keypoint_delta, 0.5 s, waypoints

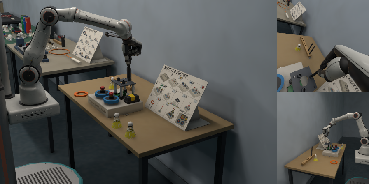R -59 586 2162, 0 100 9, 37 -9 93, 0, tips 22 49 177, 23 78 179, 9 63 92, -14 61 82, -31 58 74. Base. Camera 875, 0 35 94, 100 0 0

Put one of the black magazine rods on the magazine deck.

R500509500498501495501500504t500499500i500501500m500499501r500500500l501500500 B500500500
